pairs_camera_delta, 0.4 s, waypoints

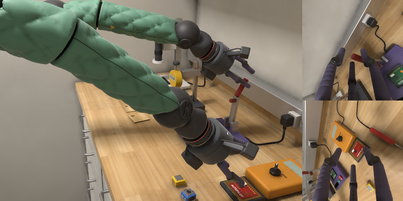R 194 149 718, 64 56 53, -7 73 -68, 58. L 284 -68 971, 78 45 44, -5 74 -67, 43. Camera 539, 0 -91 -41

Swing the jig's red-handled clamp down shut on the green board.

R: position x=+0 y=+0 z=+0 | L: position x=+0 y=+0 z=-1 rotation rx=+0.0 ry=-0.4 rz=-0.1 grip=-26
